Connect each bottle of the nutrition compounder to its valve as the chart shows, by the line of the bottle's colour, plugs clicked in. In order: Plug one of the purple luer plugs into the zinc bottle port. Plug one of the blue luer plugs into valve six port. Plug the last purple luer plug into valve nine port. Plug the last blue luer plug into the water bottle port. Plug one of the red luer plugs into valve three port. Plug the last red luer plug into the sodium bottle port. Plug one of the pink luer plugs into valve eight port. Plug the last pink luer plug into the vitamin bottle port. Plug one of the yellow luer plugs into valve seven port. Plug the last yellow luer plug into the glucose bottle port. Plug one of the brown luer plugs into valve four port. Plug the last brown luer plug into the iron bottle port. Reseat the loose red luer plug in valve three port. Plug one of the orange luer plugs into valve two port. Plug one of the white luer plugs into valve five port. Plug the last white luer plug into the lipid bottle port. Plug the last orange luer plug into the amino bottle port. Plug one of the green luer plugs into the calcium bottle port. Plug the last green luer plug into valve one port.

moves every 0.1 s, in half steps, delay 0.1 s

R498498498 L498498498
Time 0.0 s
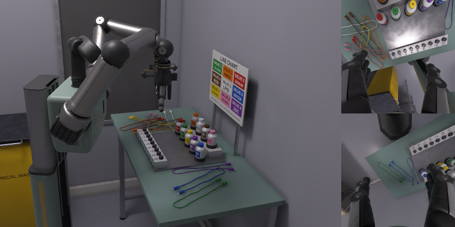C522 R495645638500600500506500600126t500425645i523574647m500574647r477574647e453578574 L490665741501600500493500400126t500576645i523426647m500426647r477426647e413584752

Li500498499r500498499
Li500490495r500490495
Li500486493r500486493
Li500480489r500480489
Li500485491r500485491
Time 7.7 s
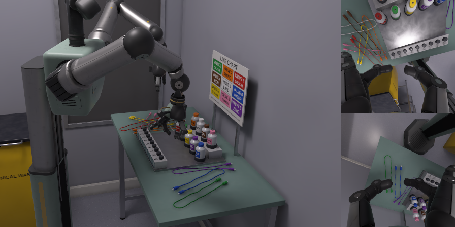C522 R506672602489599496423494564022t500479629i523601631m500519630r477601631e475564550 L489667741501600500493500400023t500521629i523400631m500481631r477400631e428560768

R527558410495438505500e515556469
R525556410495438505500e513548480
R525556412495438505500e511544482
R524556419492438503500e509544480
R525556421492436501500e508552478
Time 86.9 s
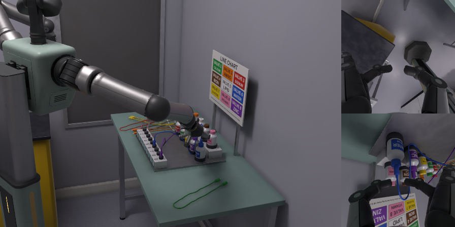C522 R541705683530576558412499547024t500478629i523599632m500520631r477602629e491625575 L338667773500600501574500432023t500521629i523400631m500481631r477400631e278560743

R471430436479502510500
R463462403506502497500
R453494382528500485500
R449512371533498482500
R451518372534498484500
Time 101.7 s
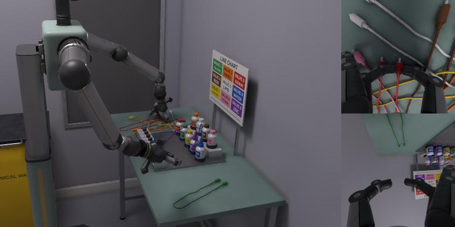C522 R510689593575546548446500584024t500478629i523599632m500520631r477602629e424588543 L494745817508597523563513424007t500514628i523405635m500489629r477405635e429630791

Lt500487493i500505504m500520488r500505504
L498496500t500491495i500505503m500514492r500505503
L498490500t500492496m500512494
L496480501t500490495i500501501m500515491r500501500
L496464501t500493496i500504502m500511494r500503502
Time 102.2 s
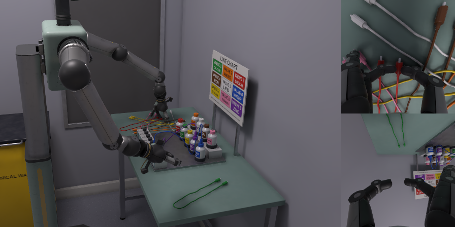C522 R510689593575546548446500584024t500478629i523599632m500520631r477602629e424588543 L494743817508597523563513424007t500514628i523412641m500489630r477413641e428629792

L496456501r500505503
L496470501i500503501
Li500503501r500502501
L498496500i500504502
L498498500
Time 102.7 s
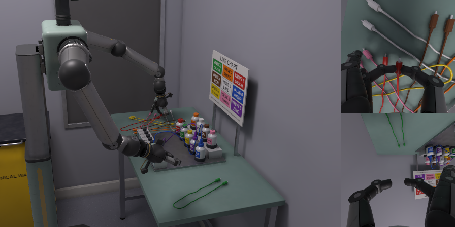C522 R510689593575546548446500584024t500478629i523599632m500520631r477602629e424588543 L494737817508597523563512424007t500514628i523417643m500489630r477417643e426625797

Li500505502r500501500
hold
hold
Lr500503501
hold
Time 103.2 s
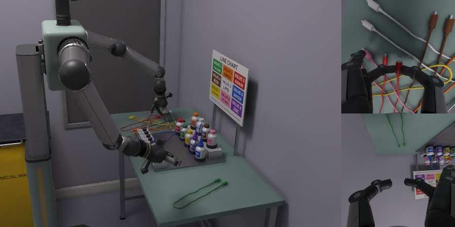C522 R510689593575546548446500584024t500478629i523599632m500520631r477602629e424588543 L494737817508597523563512424007t500514628i523423645m500489630r477418644e427625797

Lr500504501
hold
hold
hold
L462488505498490500500
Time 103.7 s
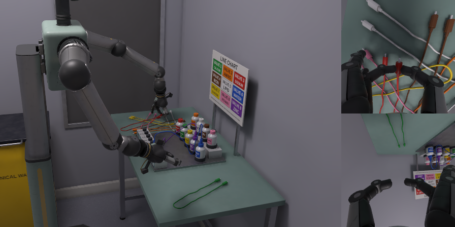C522 R510689593575546548446500584024t500478629i523599632m500520631r477602629e424588543 L494737817508597523563512424007t500514628i523423645m500489630r477423645e427625797

L424478507496478501500
L403474503494472501500t500492495m500513492
L393474492492470501500t500491494m500515490
L393474480492470501500t500489493m500518488
L395476470492470501500t500487492m500520486
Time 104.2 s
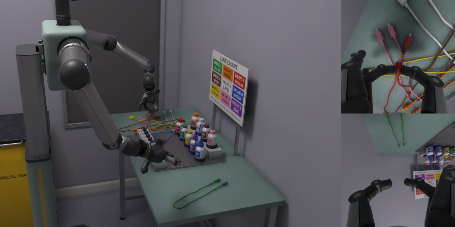C522 R510689593575546548446500584024t500478629i523599632m500520631r477602629e424588543 L469730815503598519580509441007t500514628i523423645m500489630r477423645e406619814

L398478463492472501500t500486491m500522484
L398480461492470501500t500485490m500524482
L398484461492470501500
L396488461492470501500t500483489m500525481
L398492461492470501500
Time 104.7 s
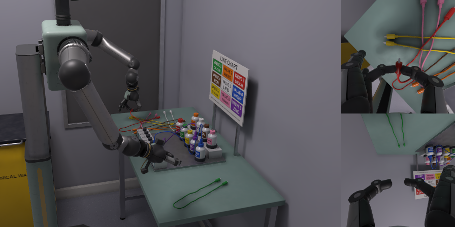C522 R510689593575546548446500584024t500478629i523599632m500520631r477602629e424588543 L444726806499599513593506463007t500514628i523423645m500489630r477423645e390617821

L399496459494470499500
L395498455494470499500
L397498455494470499500
L402498450491470497500
L407496443491470497500
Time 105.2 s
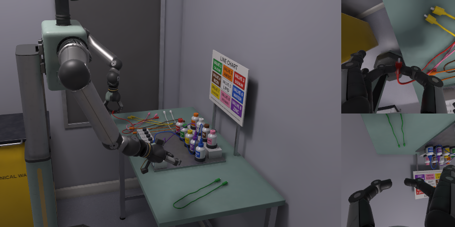C522 R510689593575546548446500584024t500478629i523599632m500520631r477602629e424588543 L416725794497600507600504491006t500513629i523423645m500489630r477423645e370614825

L411496434493470497500
L425494430493470497500
L461494428491468495500e494498499
L509492434489470496500
L559492457485476497500
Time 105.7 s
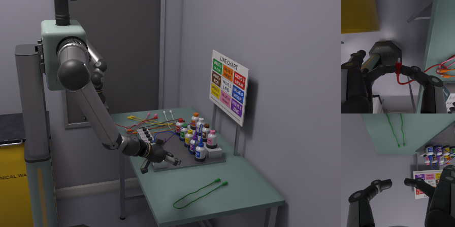C522 R510689593575546548446500584024t500478629i523599632m500520631r477602629e424588543 L400724775500600499598500521006t500513629i523423645m500489631r477423645e358611825

L594494480481484495500
L608494491481486493500t500487492i500501501m500522485r500501501
L606492492479486494500t500489494m500519488
L602492490478484492500t500492495i500502501m500515491r500502501
L605490484476482488500t500492496m500514492
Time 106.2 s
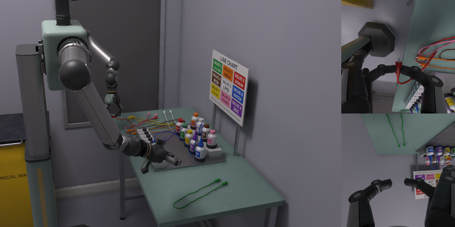C522 R510689593575546548446500584024t500478629i523599632m500520631r477602629e424588543 L426722769507598482593501537006t500513629i523423646m500489631r477423645e370615824

L602490478475482486500t500492495i500500499m500515491r500500501
L603488472473480486500t500490494i500499499m500517489r500499500
L600488466471478485500t500488493i500498499m500520487e529514493
L592488459470476481500t500487492m500522485
L591486452470474477500t500485490m500524482r500499499
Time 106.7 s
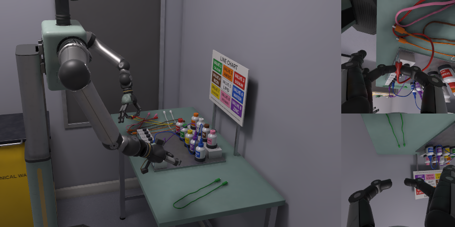C522 R510689593575547547446500584024t500478629i523599632m500520631r477602629e424588543 L455719761524589461584501554006t500513629i523423645m500489631r477423646e380619823

L583486443469472475500t500484489m500526480
L573486432466470469500
L563486422466468465500
L538490416467466463500
L509498413469466463500
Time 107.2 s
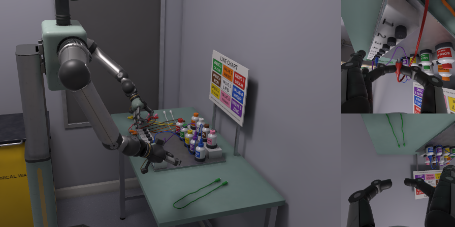C522 R510689593575546548446500584024t500478629i523599632m500520631r477602629e424588543 L477715742557564448567500574006t500513629i523422645m500489631r477422645e381630818

L486514431478474469500e477570463
L475524450488484480500
L481518475494492489500
Lt500485490m500524482
L496502499t500488493i500502501m500519487r500503501
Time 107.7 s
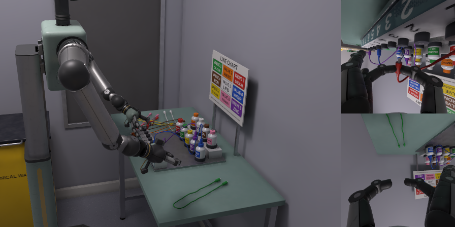C522 R510689593575546548446500584024t500478629i523599632m500520631r477602629e424588543 L475719728576544452554500584006t500513629i523422645m500489631r477422645e376646810

Lt500492495i500504502m500514491r500504502
Lt500493496i500502501m500513492r500502501
L496498501r500499500
Li500498499
hold
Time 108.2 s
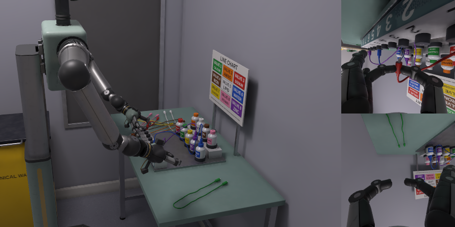C522 R510689593575546548446500584024t500478629i523599632m500520631r477602629e424588543 L475719728576543452554500584006t500513629i523425646m500490631r477424646e376646810

hold
hold
hold
hold
hold
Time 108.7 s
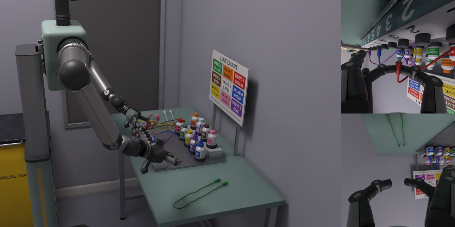C522 R510689593575546548446500584024t500478629i523599632m500520631r477602629e424588543 L475719728576543451554500584006t500514629i523423645m500490631r477423646e376646810

hold
hold
hold
hold
L508510501497500492500
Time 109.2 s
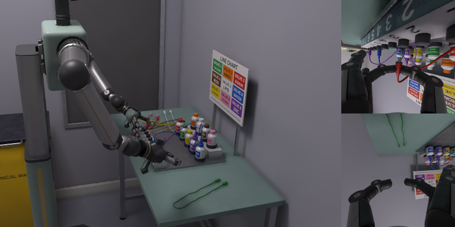C522 R510689593575546548446500584024t500478629i523599632m500520631r477602629e424588543 L475719728576543451554500584006t500514629i523423645m500490631r477423646e376646810

L516520501491500485500
L513526502493500485500
L507524503496500490500
L500518502
L498512502
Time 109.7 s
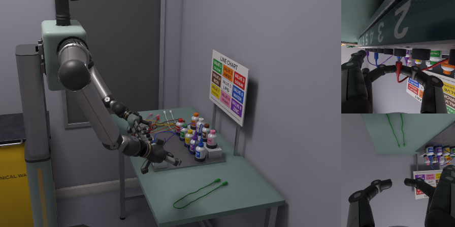C522 R510689593575546548446500584024t500478629i523599632m500520631r477602629e424588543 L478725728579534449554499584006t500514629i523423645m500490631r477423646e377652805

L494506503
L491504506t500492495i500499500m500514491r500499499
L491506506t500490494m500517489
L489506506500498502500t500488493m500519487
L489506508503498508500t500487491m500522484
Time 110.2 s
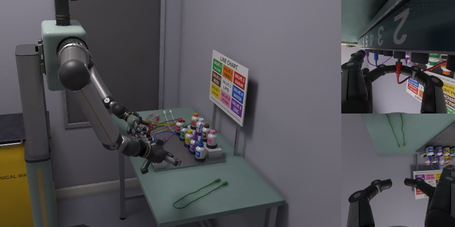C522 R510689593575546548446500584024t500478629i523599632m500520631r477602629e424588543 L478725729580533450554499584006t500514629i523422645m500489631r477423645e377652805

L489506508508500511500t500485490m500524482
L489506506508500513500t500484489m500526479
L489504506506500511500
L489504506505500507500
hold
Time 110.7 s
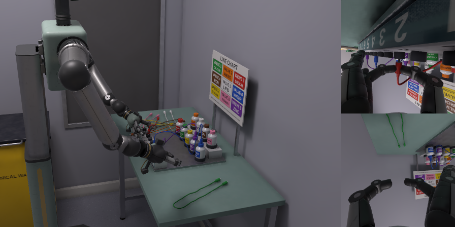C522 R510689593575546548446500584024t500478629i523599632m500520631r477602629e424588543 L477726729577543452553499585006t500513629i523422645m500489631r477423645e378650807

hold
L487504508
L485506509
L487508508
L489510508
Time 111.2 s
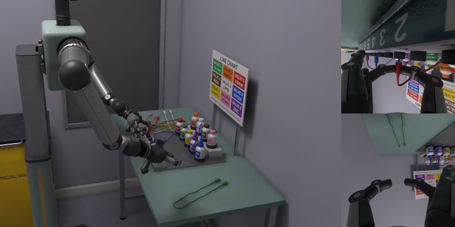C522 R510689593575546548446500584024t500478629i523599632m500520631r477602629e424588543 L477726729577543452553499585007t500514629i523422645m500489631r477423645e377650807

L489512508
L491512506
L491514506
L491516506
L489518508
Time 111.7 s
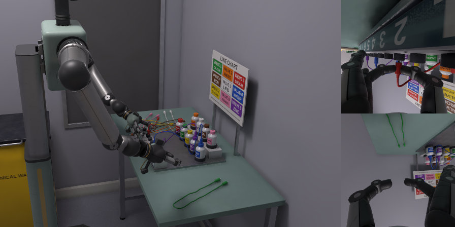C522 R510689593575546548446500584024t500478629i523599632m500520631r477602629e424588543 L477727729577542452553499585007t500514629i523422645m500489631r477423645e377650807

L489518508
L489518508
hold
L491508506
L491502506
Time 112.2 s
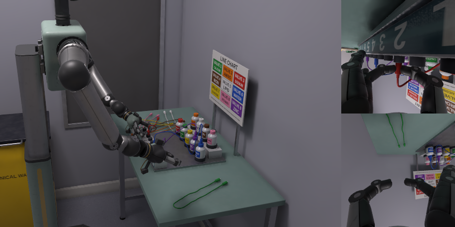C522 R510689593575546548446500584024t500478629i523599632m500520631r477602629e424588543 L477728729577542452553499585007t500514629i523422645m500489631r477423645e377651806

hold
hold
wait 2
L496498501500500500500
hold
hold
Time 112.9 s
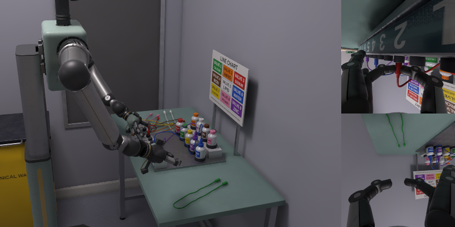C522 R510689593575546548446500584024t500478629i523599632m500520631r477602629e424588543 L477728729577543452553499585007t500514629i523422645m500489631r477423645e377651806

L496498503
L498498500
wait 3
Lt500484489m500525479
Lt500492495m500514491
Lt500501500m500501500
Lm500499500
Lt500501500
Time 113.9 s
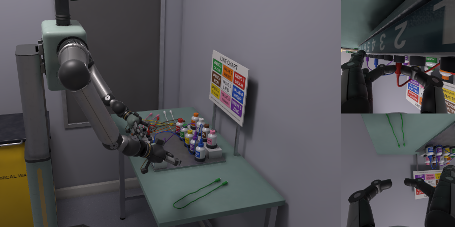C522 R510689593575546548446500584024t500478629i523599632m500520631r477602629e424588543 L477727729577543452553499585008t500514629i523422645m500489631r477423645e377651806

Lt500501500m500499500
Lt500502500i500498499m500498500r500498499
Lt500506500i500495498m500494500r500495498
Lt500509499i500486492m500490499r500486493
Lt500507499i500486492m500493499r500483491
Lt500502500i500487491m500497500r500487492
Li500488491r500489491
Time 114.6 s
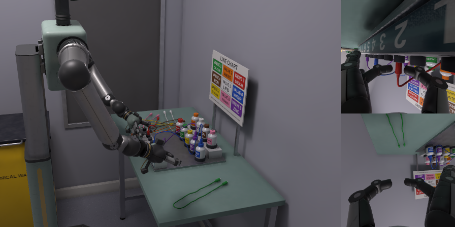C522 R510689593575546548446500584024t500478629i523599632m500520631r477602629e424588543 L477727729576543452553499585025t500522629i523409638m500480631r477407637e378651806

Li500490492m500501500r500495496
Lr500491492
Lr500492493
Lr500496496
Li500499499r500496496
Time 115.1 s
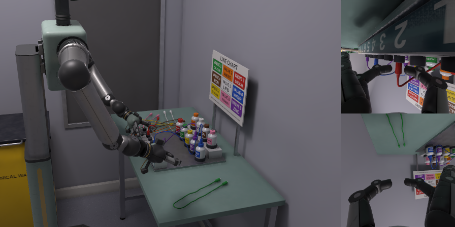C522 R510689593575546548446500584024t500478629i523599632m500520631r477602629e424588543 L477727729576543452553499585024t500521629i523399630m500480631r477401632e378651806

L491486506506502511500
L480466514517502527500r500498498
L476454516525502538500
L478448512528502544500
L482446513528504546500
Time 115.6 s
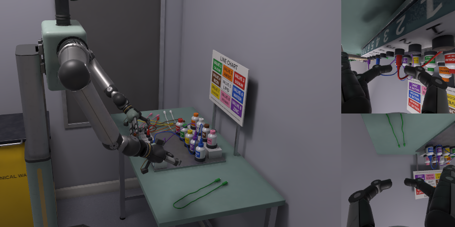C522 R510689593575546548446500584024t500478629i523599632m500520631r477602629e424588543 L473721731564564458554500584023t500521629i523398629m500480631r477402633e381640814

L479442520528510544500r500497498
L475440529528514542500
L481456556529528538500r500496496
L495480586526546532500r500497497
L506502606522552531500
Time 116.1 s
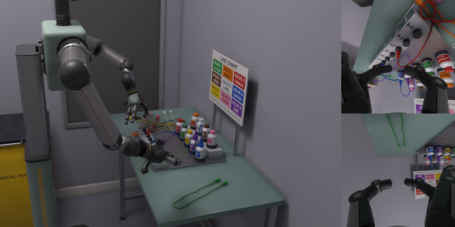C522 R510689593575546548446500584024t500478629i523599632m500520631r477602629e424588543 L468708739534589471565500576023t500521629i523398629m500480631r477400631e395628816

L517514621521552527500
L521522622520548523500e558468484
L523526622522544519500e561474477
L523526618523540514500e558480474
L523528618525540514500
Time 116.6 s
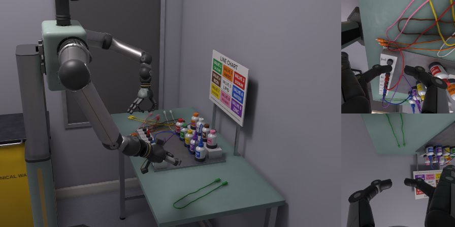C522 R510689593575546547446500584024t500478629i523599632m500520631r477602629e424588543 L472713770501598482591506540023t500521629i523398629m500480631r477398629e408618813

L523530620524540512500
L525532618526540508500
L524536616527542505500
L522540612527544503500
L517540586525536502500
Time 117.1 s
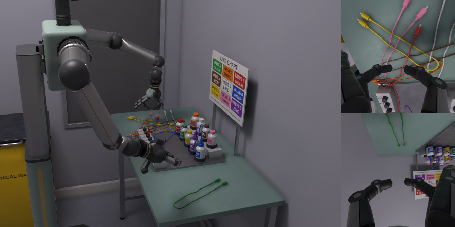C522 R510689593575546547446500584024t500478629i523599632m500520631r477602629e424588543 L479723806488599509599512500023t500521629i523398629m500480631r477398629e424617802

L511540563520526500500
L506526533512514498500
L500510512
hold
hold
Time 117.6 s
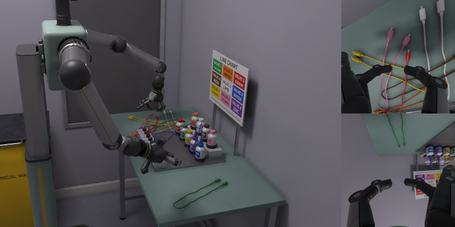C522 R510689593575546548446500584024t500478629i523599632m500520631r477602629e424588543 L481729818490597522598513485023t500521629i523398629m500480631r477398629e427619799

L512516508
L527532516500502500500
L527542514
L518548509
L507542505
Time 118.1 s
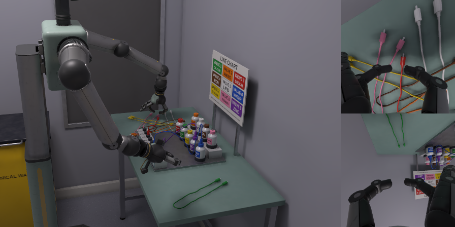C522 R510689593575546547446500584024t500478629i523599632m500520631r477602629e424588543 L486736820490597522598514485023t500521629i523398629m500480631r477398629e433626789

L500530502
L496516503502500498500
L496508501
hold
hold
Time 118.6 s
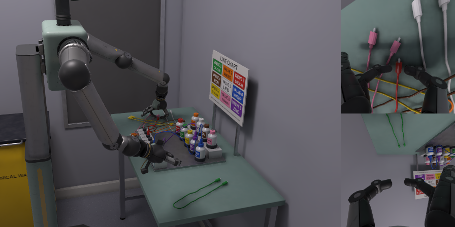C522 R510689593575546548446500584024t500478629i523599632m500520631r477602629e424588543 L487744821491597523598513485023t500521629i523398629m500480631r477398629e437636773

L496498501
hold
hold
hold
hold
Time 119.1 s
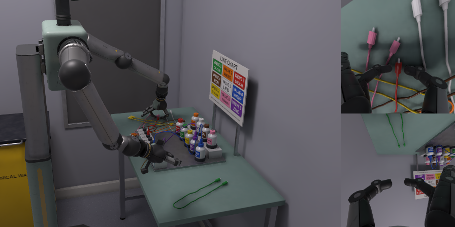C522 R510689593575546548446500584024t500478629i523599632m500520631r477602629e424588543 L487744821491597523598513485023t500521629i523398629m500480631r477398629e437636772

L494500499e499496506
L493502495e498492514
L493502495
L493504497
L494504499
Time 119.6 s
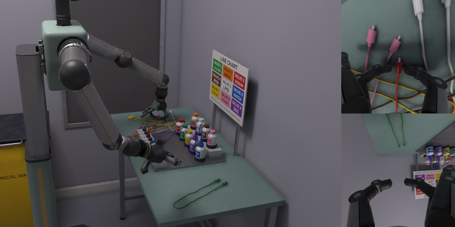C522 R510689593575546548446500584024t500478629i523599632m500520631r477602629e424588543 L487745820491597523598513485023t500521629i523398629m500480631r477398629e437635775

L494504499
L494496499
hold
hold
hold
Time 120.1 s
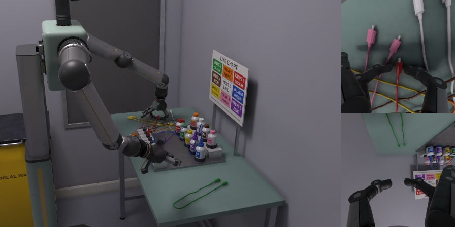C522 R510689593575546548446500584024t500478629i523599632m500520631r477602629e424588543 L487745820491597523598513485023t500521629i523398629m500480631r477398629e437636774

hold
hold
L494500499t500497500m500504500
L496502499t500495500m500505500
Lm500505500
Lm500505500
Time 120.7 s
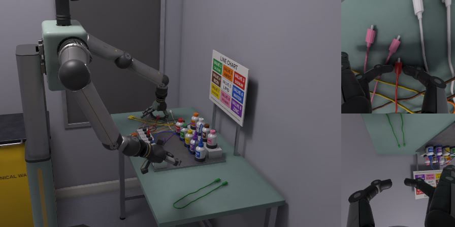C522 R510689593575546548446500584024t500478629i523599632m500520631r477602629e424588543 L487745820491597523598513485015t500518629i523398629m500484631r477398629e437636773

Lt500497501m500505500
Lm500505500
Lt500497500m500505499
Lt500499498i500501501m500505497
L490494502t500493494i500504504m500515490r500504504
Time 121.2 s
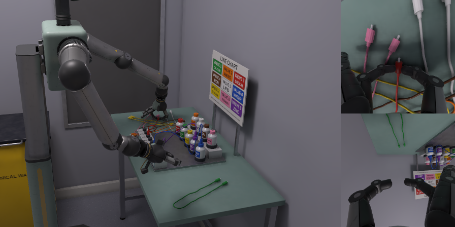C522 R510689593575546548446500584024t500478629i523599632m500520631r477602629e424588543 L487745820491597523598513485009t500515629i523398629m500489631r477398629e437636773

L490482502t500487491i500506505m500523483r500506505
L494462501t500485490i500506505m500523482r500506505
L496450501t500485491i500506505m500523484r500506505
L496466499t500489494i500506505m500518489r500506505
Lt500492496i500507505m500513493r500507505
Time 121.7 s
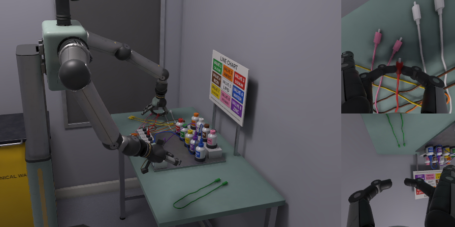C522 R510689593575546548446500584024t500478629i523599632m500520631r477602629e424588543 L487738820491597523598513485007t500514628i523404635m500490630r477404635e434627786

Lt500493496i500507505m500512493r500507505
L498498500
Li500504502r500504502
Li500502501r500502501
hold
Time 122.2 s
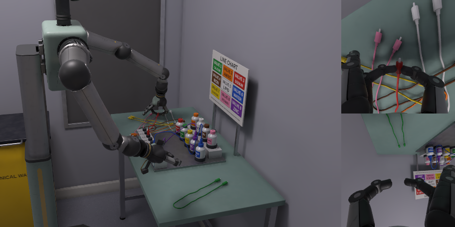C522 R510689593575546548446500584024t500478629i523599632m500520631r477602629e424588543 L487738820491597523598513485007t500515628i523413641m500490630r477413641e434626787

Li500503502r500503502e497516494
L498498500e492520491
Le494518491
Li500501500r500501500e495516493
L496498501
